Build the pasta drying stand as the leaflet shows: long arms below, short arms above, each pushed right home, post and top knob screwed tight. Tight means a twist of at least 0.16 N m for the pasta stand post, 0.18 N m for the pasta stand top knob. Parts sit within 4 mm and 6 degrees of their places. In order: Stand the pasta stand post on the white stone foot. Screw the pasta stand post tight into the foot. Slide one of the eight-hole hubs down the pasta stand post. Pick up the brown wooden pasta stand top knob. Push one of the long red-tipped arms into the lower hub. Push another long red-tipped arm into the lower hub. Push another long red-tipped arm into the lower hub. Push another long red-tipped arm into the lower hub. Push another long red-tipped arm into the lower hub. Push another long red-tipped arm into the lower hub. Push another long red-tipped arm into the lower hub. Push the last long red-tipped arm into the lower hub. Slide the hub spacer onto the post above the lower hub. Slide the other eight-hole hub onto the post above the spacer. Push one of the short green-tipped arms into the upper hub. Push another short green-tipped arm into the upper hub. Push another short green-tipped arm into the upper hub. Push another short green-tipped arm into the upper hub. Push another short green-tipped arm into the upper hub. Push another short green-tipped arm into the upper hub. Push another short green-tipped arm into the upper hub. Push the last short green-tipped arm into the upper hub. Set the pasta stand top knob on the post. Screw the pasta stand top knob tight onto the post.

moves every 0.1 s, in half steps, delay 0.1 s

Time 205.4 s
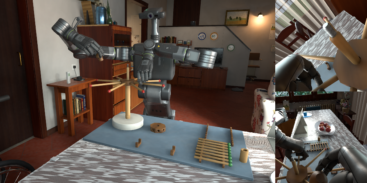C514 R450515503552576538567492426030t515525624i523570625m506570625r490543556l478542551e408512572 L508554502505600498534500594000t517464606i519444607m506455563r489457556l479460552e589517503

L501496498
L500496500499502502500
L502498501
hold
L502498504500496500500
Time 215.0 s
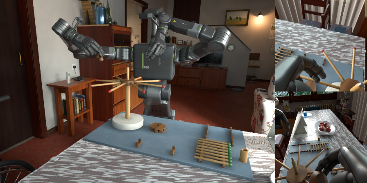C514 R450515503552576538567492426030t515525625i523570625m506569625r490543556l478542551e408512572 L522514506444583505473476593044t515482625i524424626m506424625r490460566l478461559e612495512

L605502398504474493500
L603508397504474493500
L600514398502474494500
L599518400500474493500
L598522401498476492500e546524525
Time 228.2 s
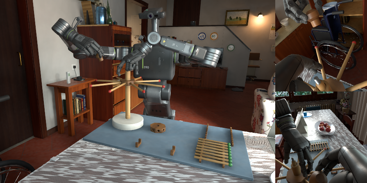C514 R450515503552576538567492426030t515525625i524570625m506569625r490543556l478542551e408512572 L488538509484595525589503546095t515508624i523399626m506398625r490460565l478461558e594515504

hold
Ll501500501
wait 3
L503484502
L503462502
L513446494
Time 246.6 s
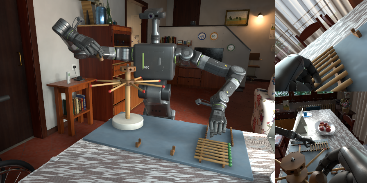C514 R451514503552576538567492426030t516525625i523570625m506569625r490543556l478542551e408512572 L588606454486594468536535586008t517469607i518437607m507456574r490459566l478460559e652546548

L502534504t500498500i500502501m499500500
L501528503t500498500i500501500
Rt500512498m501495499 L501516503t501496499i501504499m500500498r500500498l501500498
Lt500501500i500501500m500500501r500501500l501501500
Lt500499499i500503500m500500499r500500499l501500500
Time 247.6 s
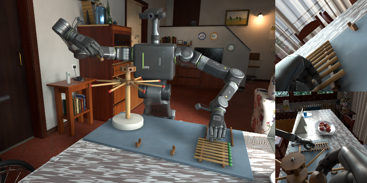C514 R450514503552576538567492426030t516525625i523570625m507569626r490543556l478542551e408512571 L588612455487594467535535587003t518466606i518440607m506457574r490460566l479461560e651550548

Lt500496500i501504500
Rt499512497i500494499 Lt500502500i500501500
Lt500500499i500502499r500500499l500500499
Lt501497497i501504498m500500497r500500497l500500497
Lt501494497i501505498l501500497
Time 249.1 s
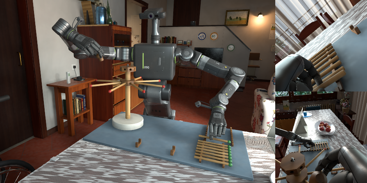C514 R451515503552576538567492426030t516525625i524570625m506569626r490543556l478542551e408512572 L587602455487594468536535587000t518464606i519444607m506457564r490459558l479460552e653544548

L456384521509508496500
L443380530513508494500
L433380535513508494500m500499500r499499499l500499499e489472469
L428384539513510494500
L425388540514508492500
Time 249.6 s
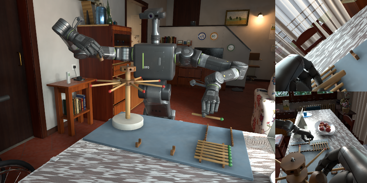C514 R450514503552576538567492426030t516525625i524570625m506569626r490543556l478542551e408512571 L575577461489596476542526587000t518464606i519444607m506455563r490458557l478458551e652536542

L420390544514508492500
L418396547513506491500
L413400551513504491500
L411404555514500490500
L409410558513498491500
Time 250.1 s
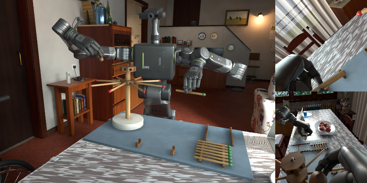C514 R450515503552576538567492426030t516525625i524570625m506569626r490543556l478542551e408512572 L556552472494599487548514587000t518464606i519444607m506455563r490458556l478458551e637535524

L406418561513494491500e392458417
L402426565512492493500e382450425
L397434569509488494500e382426437
L393450572508488495500e394404454
L392466573505486496500e402380471
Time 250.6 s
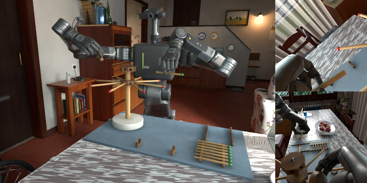C514 R450515503552576538567492426030t516525625i524570625m506569626r490543556l478542551e408512572 L529533489501600497542502591000t518464606i519444607m506455563r490458556l478458551e610520507

L405490563504488498500e417400485
L431514546503492499500e441432496
L460524526e462468500
L485516509
hold
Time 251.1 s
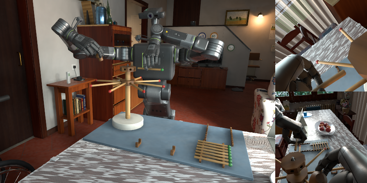C514 R450514503552576538567492426030t516525625i524570625m506569626r490543556l478542551e408512572 L513535499503600499536500593000t518464606i519444607m506455563r490458556l478458551e597505505

hold
L503496502
hold
hold
L503498502
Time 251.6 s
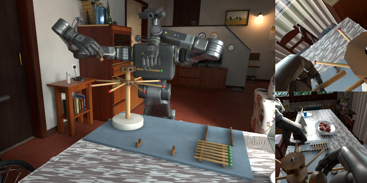C514 R450515503552576538567492426030t516525625i524570625m506569626r490543556l478542551e408512572 L513535499502600499536500593000t518464606i519444607m506455563r490458556l478458551e597505505

L506498502
hold
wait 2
Lr500499499l501501501
Rt500511497
hold
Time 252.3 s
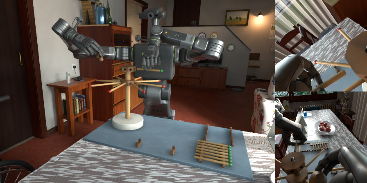C514 R450515503552576538567492426030t516525625i524570625m506569626r490543556l478542551e408512572 L514535499502600499536500593000t518464606i519444607m506455563r490457556l478459551e597505505

Ll501501501
hold
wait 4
L500500504498498499500
L494502506498496499500
L485500509
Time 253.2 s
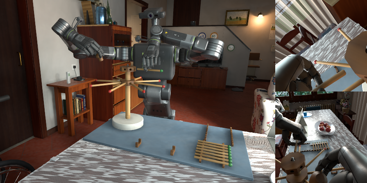C514 R450515503552576538567492426030t515525624i524569625m506569626r490543556l478542551e408512572 L513535499503600499536500593000t518464606i519444607m506455563r490457556l479459552e596505505

L478498512
L471498515
L471498515
L473498513
L476498511499502502500
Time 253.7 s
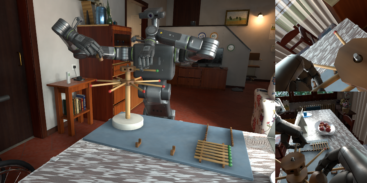C514 R450515503552576538567492426030t515525624i524569625m506569626r490543556l478542551e408512572 L507536502503600499535500594000t518464606i519444607m506455563r490457556l479459552e588504505

L486498500499512502500
L492498490500524500500
L492498479502538501500
L487500475502548501500
L481498474499556502500e524520499
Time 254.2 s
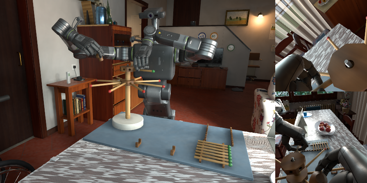C514 R450515503552576538567492426030t515525624i524569625m506569626r490543556l478542551e408512572 L503536500502600499551500586000t518464605i519444607m506455563r490457556l479459552e591507504

L479498477499556502500e517518499
L478498479499554502500
L477498483500550500500
L481498488500542500500
L484498492499534502500
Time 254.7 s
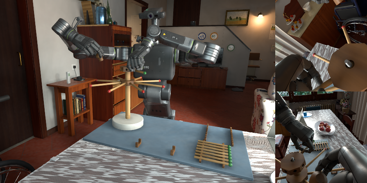C514 R450514503552576538567492426030t515525624i524569625m506569626r490543556l478542551e408512572 L497536494502600498583500555000t518464606i519444607m506455563r490457556l479459552e592511504

L489500495499526502500
L492502497499520502500
L497502498
L500502500500504500500
hold
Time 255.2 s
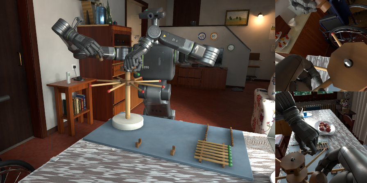C514 R450515503552576538567492426030t515525624i524569625m506569626r490543556l478542551e408512572 L494536493501600497592501540000t518464606i519444607m506455563r490457556l479459552e591514504

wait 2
Lt501496498i501504498l500501501
Lt500499499i500501499l500500501
Lt500501500i500499500l500499500
Lt500501500i500499500l500499500
Lt500502501i500498500
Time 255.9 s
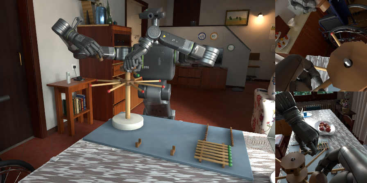C514 R450515503552576538567492426030t515525624i524569625m506569626r490543556l478542551e408512572 L494536493501600497592500540001t517465606i519443607m506455563r490457556l478459552e591514504

Lt500503501i499498500
Lt500504500i499496500
Lt500502500m500501503r500501502l501500501
Lt500501500i500497500m500501507r501504504
Lm500502507r500501505l501502503
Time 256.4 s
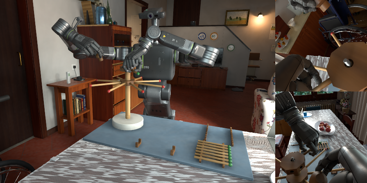C514 R450515503552576538567492426030t515525624i524569625m506569626r490543556l478542551e408512572 L494536493501600497592500540007t517469606i518438607m506455565r490458557l478459553e591514504

Lm500501507r500501503l501502504
Lr500499505l501502503
L503494502m500500503l501501503
L503474502l500500502
L510454499r500500502
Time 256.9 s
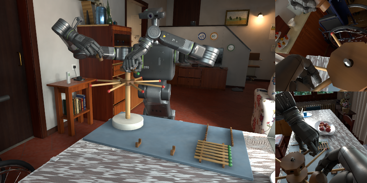C514 R450515503552576538567492426030t515525624i524569625m506569626r490543556l478542551e408512572 L495536493501600497592500540007t517469606i518437607m506457573r490459564l479462557e591513504

L541448488496502510500l500500501
L578462474495504518500m500499501l500500501
L612498458494502525500r500501501e631542524
L626532447494500527500
L626562443494496527500
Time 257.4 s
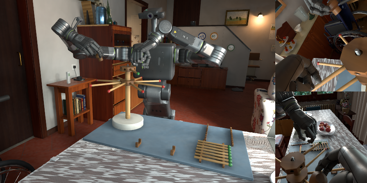C514 R450514503552576538567492426030t515525624i524569625m506569626r490543556l478542551e408512572 L512531485487599493591515538007t517469606i518437608m506456574r490460566l479462559e612518508

L619574443497494524500
Rt502512498 L611582445497488519500
L604586445496484517500
L601592446498480515500
L599596445500476512500e569522567
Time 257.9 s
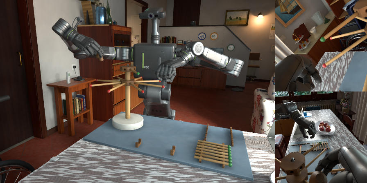C514 R450515503552576538567492426030t516525625i524570625m506569625r490543556l478542551e408512572 L536548472472595488584530545007t517469606i518437608m506456574r490460566l479461559e638532525

L598598446499472509500
L595600451498468506500
L594602453498464503500
L592602456497460501500
L592602459497458498500
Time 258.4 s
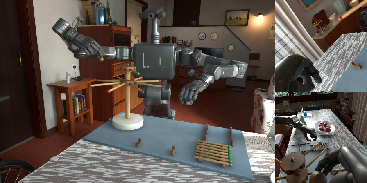C514 R450515503552576538567492426030t516525625i524570625m506569625r490543556l478542551e408512572 L562576458471593479565536567007t517469606i518437608m506456574r490460566l479461559e649536538

L590602463498456496500
Rt500512497 L591602465496456495500
L585598471497456493500
L568588479497464493500
L545568486497476493500
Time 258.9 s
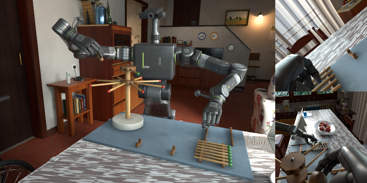C514 R450514503552576538567492426030t516525625i524570625m506569626r490543556l478542551e408512572 L582598450483594470542535584007t517469606i518437608m506456574r490460566l479461559e650544544

L520536494498488496500
L507512500
hold
hold
hold
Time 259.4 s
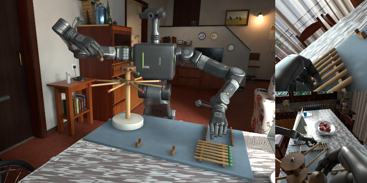C514 R450514503552576538567492426030t516525625i524570625m506569625r490543556l478542551e408512572 L587605449487594468536535587007t517469606i518437608m506456574r490460566l479461559e649547544

hold
hold
L496498500
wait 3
L498512503t500499500i500502500
L498526503t500498499i500502499m500500499l500499500
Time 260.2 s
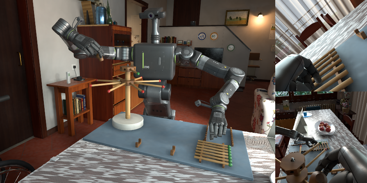C514 R450514503552576538567492426030t516525625i524570625m506569626r490543556l478542551e408512572 L586606449487594468536535587007t517469606i518437608m506456574r490460566l479461559e649548544

L498534503t500499500i500501500m500501500
L501528503t500498500i500501500
Lt500496499i500503499m500500498r500500498l501500498
L501504503t500501500i500499500m500499500r499500500l501500501
L501500503t500501500i500499501
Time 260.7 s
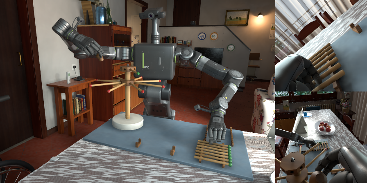C514 R450514503552576538567492426030t516525625i524570625m506569625r490543556l478542551e408512572 L586612449487594468536535587002t518465606i518440607m507456573r490460565l479461558e647552545

Lt500502501r500500501
Lm500500501
hold
Lt500495500i500504501
hold
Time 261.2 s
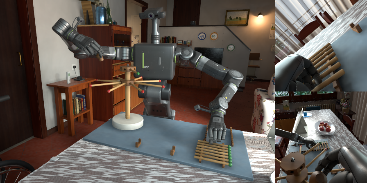C514 R450514503552576538567492426030t516525625i524570625m506569626r490543556l478542551e408512572 L586612449487594467536535587004t517466606i518440608m507456574r490460566l479461560e647552545

Li500505500
Lt500502499i500501499
Lt501500498i501503498m500500499r500500499l500500499
Lt501497497i501505497m500500497r500500497l500500497
Lt501495498
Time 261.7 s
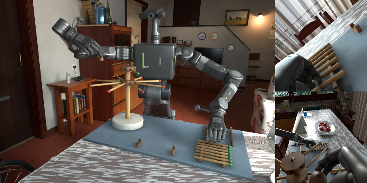C514 R450515503552576538567492426030t516525625i524570625m506569626r490543556l478542551e408512572 L586612449487594467536535587000t518465605i519443607m507456573r490460565l479461559e647552545

L499498502t500494498i501505498m500500497r500500497l501500497
Lm500500497r500500497l501499498
Lm500500497r500500497l501499498
L499486502m500500497r500500497l500500498
L501466503m500500497r500500497l500500498
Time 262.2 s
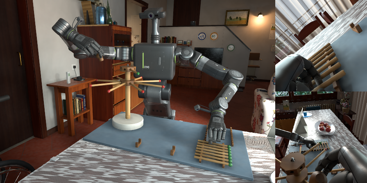C514 R450515503552576538567492426030t516525625i524570625m506569625r490543556l478542551e408512572 L586612449487594468536535587000t518464606i519443607m507456568r490460560l479460555e647552545

L495438504
L486414510501502498500i501506498m500500497r500499498l500499498
L470392517502502497500
L454382528506504494500t501494498m500500497r499499498l500499498e510450485
L441380536507506493500
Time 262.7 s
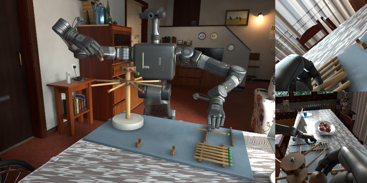C514 R451514503552576538567492426030t516525625i524570625m506569625r490543556l478542551e408512572 L581591452488594469537533587000t517464606i519444608m507456564r490459557l479459552e651542543

L435380542509506494500
L429384548510506492500m500499499r500498499
L426388550510506492500
L423394553512504493500
L422396555513502494500
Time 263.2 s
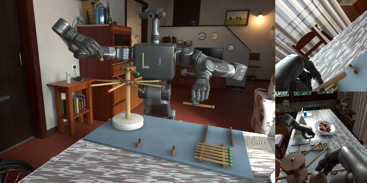C514 R450514503552576538567492426030t516525625i524570625m506569626r490543556l478542551e408512572 L562562464493597478543523587000t518464606i519444608m507455563r490458556l478459551e646538534

L419398560514500492500
L415404562514498492500e417474419
L412412565513496494500e407466419
L407418569515496495500
L404428572514494497500
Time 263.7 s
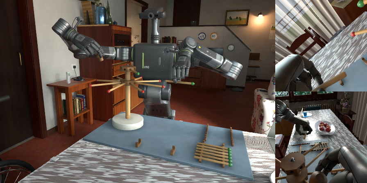C514 R450515503552576538567492426030t516525625i524570625m506569625r490543556l478542551e408512572 L543542478498599488542512590000t518464606i519444608m507455563r490457556l478459551e626532516

L398436575514494497500e385432439
L395454576514494497500e400406456
L393470574513492499500e407390472
L407494564512494500500e421412486
L431516546506496502500e439454492
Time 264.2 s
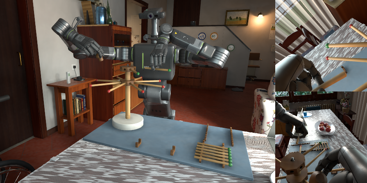C514 R450514503552576538567492426030t516525625i524570625m506569626r490543556l478542551e408512572 L518533496500600499537501593000t518464606i519444608m507455563r490457556l478459551e601511505

L461524525503498502500e464496494
L486516510
hold
L503496502
hold
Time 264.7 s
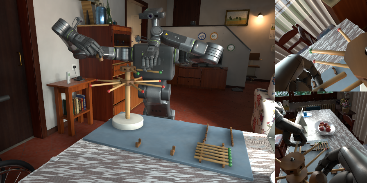C514 R450514503552576538567492426030t516525625i524570625m506569626r490543556l478542551e408512572 L513536499499600500536500593000t518464606i519444608m507455563r490457556l478459551e596511505

hold
hold
L504500500
hold
hold
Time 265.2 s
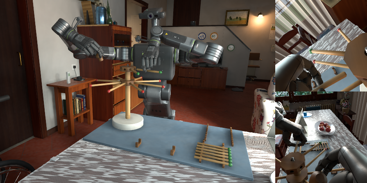C514 R450515503552576538567492426030t516525625i524570625m506569625r490543556l478542551e408512572 L513536499499600500536500593000t517464606i519444608m507455563r490457556l478459551e596511505

hold
Lt502495497i500506496l501501501
hold
hold
Ll501501501
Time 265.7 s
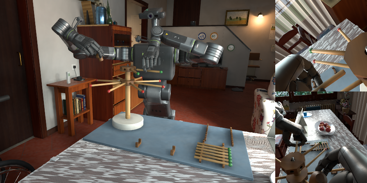C514 R450515503552576538567492426030t516525625i524570625m506569626r490543556l478542551e408512572 L513536499499600500536500593000t519464606i519444607m507455563r490457556l479460552e596511505

Li501505497
Ll501501501
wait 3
L501496503499504497500
L497494505498510496500
L489494510
L481496512
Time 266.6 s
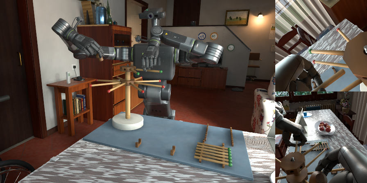C514 R450515503552576538567492426030t516525625i524570625m506569626r490543556l478542551e408512572 L512536499501600499540500592000t519464606i519444607m507455563r490457556l479461552e595510504

L474498514
L471498515
L471498515e469486500
L476498511500502500500e476484501
L486498500500512500500e494492501
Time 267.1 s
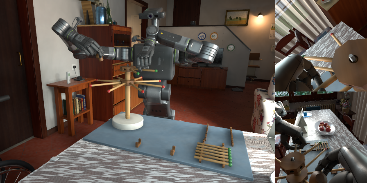C514 R450515503552576538567492426030t516525625i524570625m506569626r490543556l478542551e408512572 L505536503501600499541500591000t519464606i519444607m507455563r490457556l479461552e588508504

Rt499512497 L493498488500524500500e514506500
L491498480499538502500e523512501
L484498476499550502500
L480498475500556500500
L479498477500556500500
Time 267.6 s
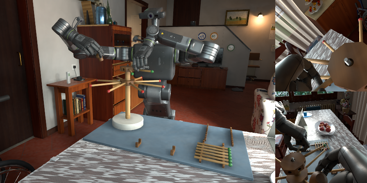C514 R450515503552576538567492426030t514525624i524569625m506569626r490543556l478542551e408512572 L502536498502600499568500574000t519464606i519444607m507455563r490457556l479461552e592511504

Rt502512498 L477498481500554500500
L477498483499550502500
L479498489499542502500
L484498492499534502500
L489502495500526500500
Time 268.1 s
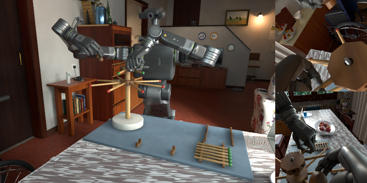C514 R450515503552576538567492426030t515525625i524569625m506569626r490543556l478542551e408512572 L496536493501600498591500542000t519464606i519444607m507455563r490457556l479461552e591515504

L492504497500520500500
L496504500
L499504502
hold
hold
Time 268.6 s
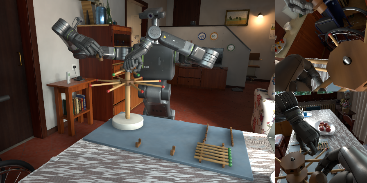C514 R450515503552576538567492426030t515525625i524569625m506569626r490543556l478542551e408512572 L494537493501600498594500534000t519464606i519444607m507455563r490457556l479461552e590517503

L502500504
hold
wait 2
Lt501497499i501503499l500500501
Lt500500501i500501500l500500501
Lt500501500i500499500l501500500
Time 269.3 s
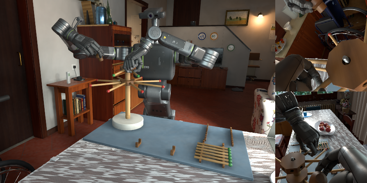C514 R450515503552576538567492426030t515525625i524569625m506569626r490543556l478542551e408512572 L494537493501600498594500534000t518464606i519444608m507455563r490457556l479461553e590517503

Lt500502500i500498500l501500500
L503498502500500500500t501502500i500498499
Lt500503500i499497500
Lt500504501i499497500
Lt499502500i499496500m500501504r500501502l500500502
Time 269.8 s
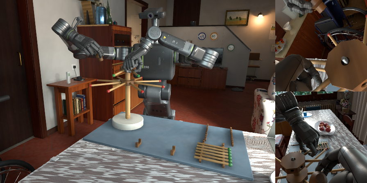C514 R450515503552576538567492426030t515525625i524569625m506569626r490543556l478542551e408512572 L494537493501600499594500534006t518468606i518440608m507455563r490457556l479461553e590517503

L502498501m500501506r500502506l500501503
Lm500500506l500501503
Lm500500506r500501503
Lm500500505r500500502l500500502
L503484502m499501504r500500502
